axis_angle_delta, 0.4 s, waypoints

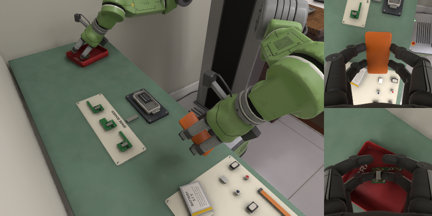R 480 -338 21, 41 -53 -74, -79 -61 0, 14, tips 18 -15 131, 18 15 131, -18 15 131, -18 -15 131. L 502 318 121, 5 -54 -84, -100 -8 0, 40, tips 18 28 146, 18 -28 146, -18 -28 146, -18 28 146. Base. Camera 782 510 503, -48 -54 -69, -76 66 1

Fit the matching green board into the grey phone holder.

right position: 0.5 1.3 3.8; rotation: -0.01 0.01 1.00 2.0; gripper: 1.4; thumb: 0.0 0.0 0.0; index: 0.0 0.0 0.0; middle: 0.0 0.0 0.1; ring: 0.0 0.0 0.1
left gripper: 2.5; thumb: 0.0 -1.4 -0.4; index: 0.1 2.1 -0.7; middle: 0.0 2.0 -0.6; ring: 0.0 -2.0 -0.6
base: 0.0 0.0 0.0
